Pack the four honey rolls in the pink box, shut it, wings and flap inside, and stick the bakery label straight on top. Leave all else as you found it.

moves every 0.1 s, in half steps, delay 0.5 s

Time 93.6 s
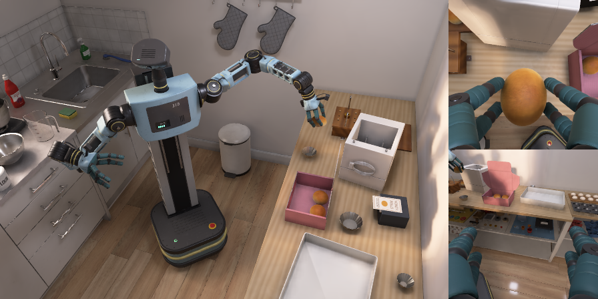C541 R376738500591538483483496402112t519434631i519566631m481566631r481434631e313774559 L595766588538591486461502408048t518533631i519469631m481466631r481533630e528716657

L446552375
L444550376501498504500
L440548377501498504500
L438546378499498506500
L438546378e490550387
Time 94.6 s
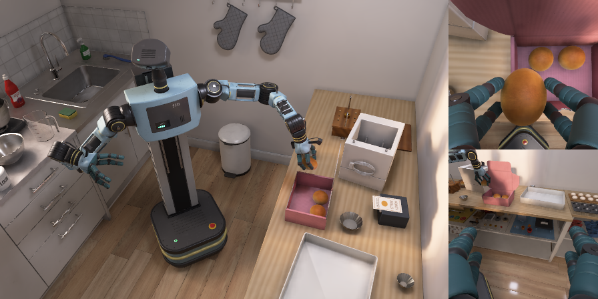C541 R376738500591538483483496402112t519434631i519566631m481566631r481434631e313774559 L575787538532594488463501407048t518533631i519469631m481466631r481533630e538743619

L478536459
L491520482
hold
hold
hold
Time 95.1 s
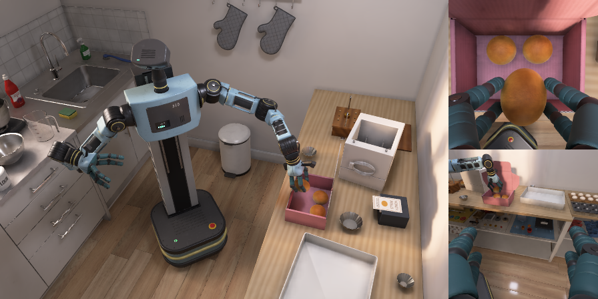C541 R376738499591538483483496402112t519434631i519566631m481566631r481434631e313774560 L564796518530595490464501407048t518533631i519469631m481466631r481533630e533749598

hold
hold
Lm500507499
L502500503
hold
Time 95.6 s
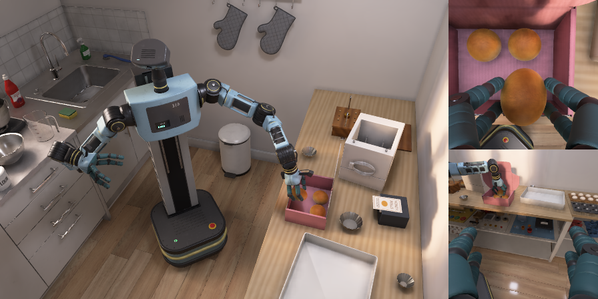C541 R376738500591538483483496402112t519434631i519566631m481566631r481434631e313774560 L563800514529595489464500407048t518533631i519469631m481466631r481533630e531750596

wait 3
L502522499
L503548498
L507574496
L508584494
L509580496
L508568497
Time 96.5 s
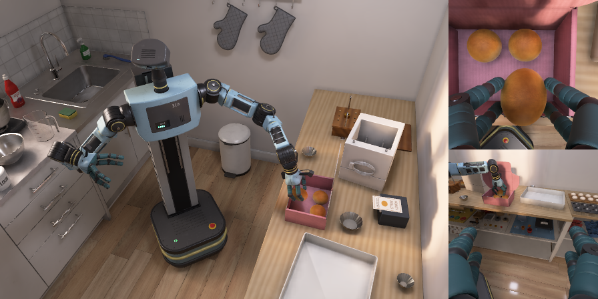C541 R376738500591537483483496402112t519434631i519566631m481566631r481434631e313774560 L563802514529595489464500407048t518533631i519469631m481466631r481533630e531750596

L507554500
L504542499m500505499r500495499
L504526499t500499500i500501500m500502500r500498500
Lt500501500i500499500m500499500r500501500
Lt500504500i500496500m500497500r500503500
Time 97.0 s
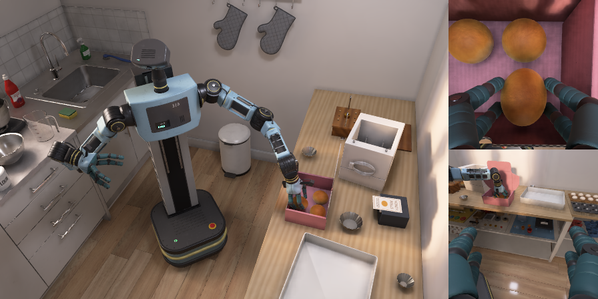C541 R376738500591538483483496402112t519434631i519566631m481566631r481434631e313774560 L565816513529595490465501407048t518533631i519469631m481466631r481533630e528755592

Lt500506500i500494500m500495500r500505500
Lt500508500i500490500m500491500r500509500
Lm500494500r500506500
Lt500503500
hold
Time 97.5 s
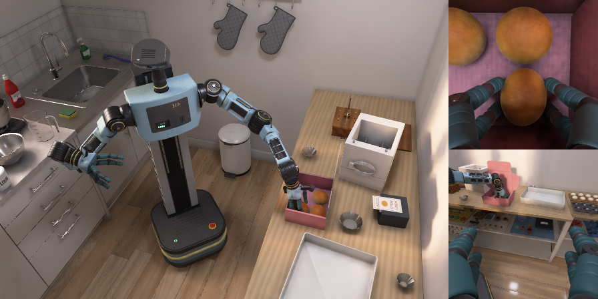C541 R376738500591538483483496402112t519434631i519566631m481566631r481434631e313774560 L566822513529595489464500407050t518534631i519468631m481465631r481535631e526757591

hold
hold
hold
L493476504
L490450507
L484414508e525472524
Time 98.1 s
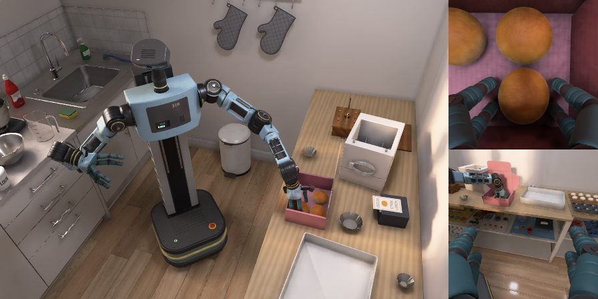C541 R376738500591537483483496402112t519434631i519566631m481566631r481434631e313774560 L566822513529595489464500407067t518542631i519458631m481458631r481541631e526757591

L481388510500502500500t500505500i500495500m500495500r500506500
L482370519500506500500t500506500i500494500m500494500
L487364530499512498500r500506500
L497362545499522496500
L505366562497532492500i500498500
L510368573496540491500
L507368577495542489500e531444594
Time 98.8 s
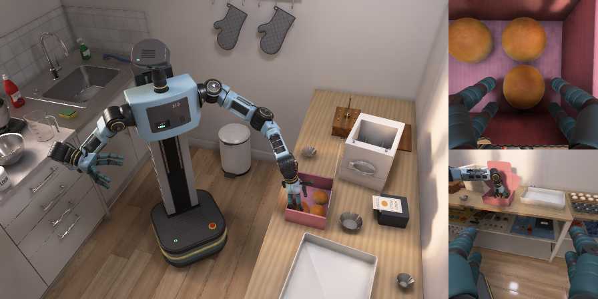C541 R376738500591537483483496402112t519434631i519566631m481566631r481434631e313774560 L563806514529595489463500407074t518546631i519455631m481455631r481545631e531752596

L501370574492542488500
L490372569491540489500
L482390555490534492500
L476410540489526495500
L479442523492516498500
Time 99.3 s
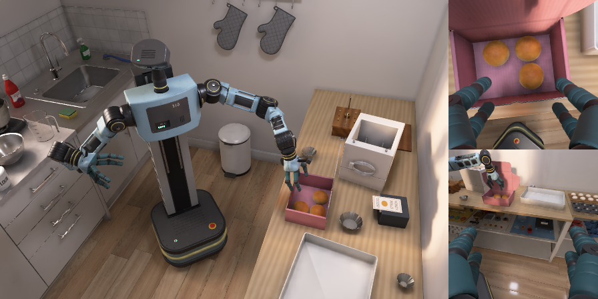C541 R376738500591537483483496402112t519434631i519566631m481566631r481434631e313774559 L563782523531593481448500415079t518548631i519452631m481453631r481548631e537743611

hold
hold
L499496503500502500500
hold
hold
